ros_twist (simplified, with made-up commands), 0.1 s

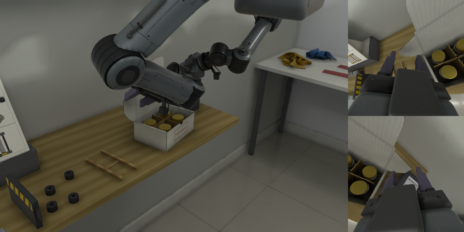R 408 -159 198, 82 -1 -57, 40 -71 58, 54. L 406 129 196, 81 -2 -59, -41 -73 -54, 55. Base. Camera -240 935 660, 46 -76 -46, -85 -53 3

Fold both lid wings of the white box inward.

right_twist: {linear: {x: 0.000, y: 0.000, z: 0.000}, angular: {x: 0.00, y: 0.00, z: 0.00}}
right_gripper: {position: 0.054}
left_twist: {linear: {x: 0.009, y: 0.012, z: 0.011}, angular: {x: 0.11, y: -0.04, z: -0.04}}
left_gripper: {position: 0.055}
cmd_vel: {linear: {x: 0.000, y: 0.000}, angular: {z: 0.00}}
